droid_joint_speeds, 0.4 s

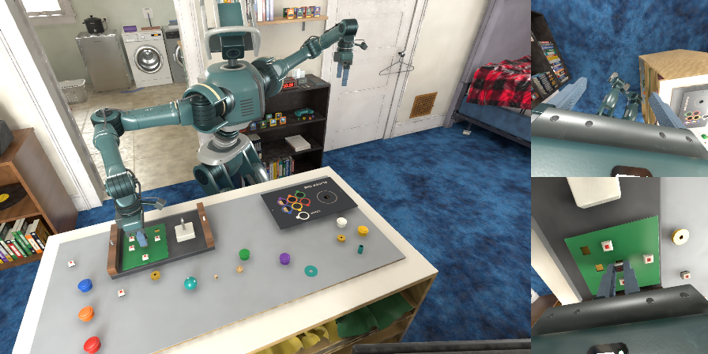R joints 86 130 -97 102 -89 79 -80, 120 -636 918, 1 0 -100, 79 -62 0, 14. L joints 129 69 -97 106 113 -114 71, 370 347 1172, 0 0 -100, 50 -86 0, 110. Torso joints 396. Base. Camera 761 -941 1573, -43 69 -58, 85 52 -2

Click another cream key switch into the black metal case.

[0.00, -0.01, -0.06, -0.01, -0.01, -0.05, 0.00, 1.00, 0.00, 0.00, 0.00, 0.00, 0.00, 0.00, 0.00, 0.00, 0.000, 0.000, 0.000, 0.000]
